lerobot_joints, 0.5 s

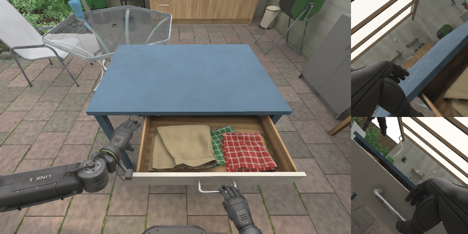R joints 2 64 -90 126 -83 -71 115, 262 -170 736, 63 16 -76, 74 19 65, 38, tips 13 14 104, 18 64 106, 4 65 105, -10 65 102, -23 67 92. L joints 36 65 -80 134 -31 -55 93, 445 152 846, 57 -16 -81, -78 22 -59, 81, tips 12 11 103, 17 -89 104, 3 -90 105, -11 -90 102, -23 -88 85. Torso joints 673. Base. Head 0 50. Camera 128 0 1339, 64 0 -77, 0 -100 0
{"right_j1.pos": 2.3, "right_j2.pos": 63.6, "right_j3.pos": -90.2, "right_j4.pos": 125.6, "right_j5.pos": -83.1, "right_j6.pos": -70.6, "right_j7.pos": 115.4, "right_grip.pos": 47, "right_thumb_x.pos": 12.9, "right_thumb_y.pos": 14.3, "right_thumb_z.pos": 104.2, "right_index_x.pos": 17.7, "right_index_y.pos": 64.5, "right_index_z.pos": 105.6, "right_middle_x.pos": 3.6, "right_middle_y.pos": 64.9, "right_middle_z.pos": 105.1, "right_ring_x.pos": -10.2, "right_ring_y.pos": 65.4, "right_ring_z.pos": 102.4, "right_little_x.pos": -23.2, "right_little_y.pos": 66.9, "right_little_z.pos": 91.9, "left_j1.pos": 36.4, "left_j2.pos": 64.9, "left_j3.pos": -80.4, "left_j4.pos": 134.4, "left_j5.pos": -31.5, "left_j6.pos": -54.7, "left_j7.pos": 92.7, "left_grip.pos": 100, "left_thumb_x.pos": 12.4, "left_thumb_y.pos": 10.5, "left_thumb_z.pos": 103.2, "left_index_x.pos": 17.5, "left_index_y.pos": -89.4, "left_index_z.pos": 104.0, "left_middle_x.pos": 3.1, "left_middle_y.pos": -89.9, "left_middle_z.pos": 105.3, "left_ring_x.pos": -10.6, "left_ring_y.pos": -89.7, "left_ring_z.pos": 102.4, "left_little_x.pos": -23.5, "left_little_y.pos": -87.8, "left_little_z.pos": 85.5, "t1.pos": 673.1, "forward.pos": 0.0, "left.pos": 0.0, "turn_left.pos": 0.0, "pan.pos": 0.0, "tilt.pos": 49.9}

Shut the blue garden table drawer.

{"right_j1.pos": 3.9, "right_j2.pos": 58.1, "right_j3.pos": -88.1, "right_j4.pos": 118.9, "right_j5.pos": -80.1, "right_j6.pos": -69.3, "right_j7.pos": 116.4, "right_grip.pos": 47, "right_thumb_x.pos": 13.0, "right_thumb_y.pos": 14.2, "right_thumb_z.pos": 104.2, "right_index_x.pos": 17.7, "right_index_y.pos": 64.5, "right_index_z.pos": 105.6, "right_middle_x.pos": 3.6, "right_middle_y.pos": 64.4, "right_middle_z.pos": 105.1, "right_ring_x.pos": -10.3, "right_ring_y.pos": 65.3, "right_ring_z.pos": 102.3, "right_little_x.pos": -23.2, "right_little_y.pos": 66.8, "right_little_z.pos": 91.9, "left_j1.pos": 36.4, "left_j2.pos": 64.9, "left_j3.pos": -80.4, "left_j4.pos": 134.4, "left_j5.pos": -31.5, "left_j6.pos": -54.7, "left_j7.pos": 92.7, "left_grip.pos": 100, "left_thumb_x.pos": 12.4, "left_thumb_y.pos": 10.1, "left_thumb_z.pos": 103.7, "left_index_x.pos": 17.4, "left_index_y.pos": -89.6, "left_index_z.pos": 104.5, "left_middle_x.pos": 3.2, "left_middle_y.pos": -90.0, "left_middle_z.pos": 105.3, "left_ring_x.pos": -10.6, "left_ring_y.pos": -89.8, "left_ring_z.pos": 102.4, "left_little_x.pos": -23.4, "left_little_y.pos": -87.9, "left_little_z.pos": 85.4, "t1.pos": 673.1, "forward.pos": 0.0, "left.pos": -0.1, "turn_left.pos": 0.0, "pan.pos": -0.2, "tilt.pos": 49.9}
